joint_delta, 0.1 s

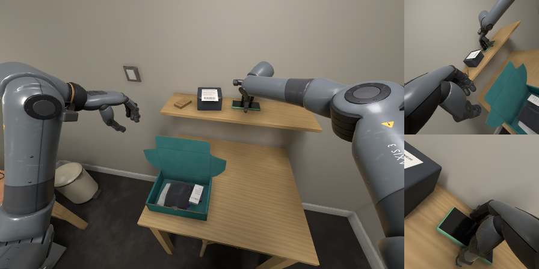R joints 95 41 -106 55 87 -45 53, 815 -222 1116, 1 0 -100, 98 -18 1, 88, tips 16 -6 124, 28 99 125, 6 99 125, -17 99 121. L joints 23 38 11 134 62 -99 7, 509 230 1231, 17 -12 -98, -81 55 -21, 31, tips 17 -23 123, 26 -71 125, 6 -71 125, -15 -71 121. Torso joints 758. Base. Head 0 42. Camera 134 0 1520, 74 0 -67, 0 -100 0

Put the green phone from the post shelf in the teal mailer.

R498497501494501500497499t500502500i500498500m500498500r500498500 L500500500499500500500499t500500500i500500500r500500500 B500500500 E499500
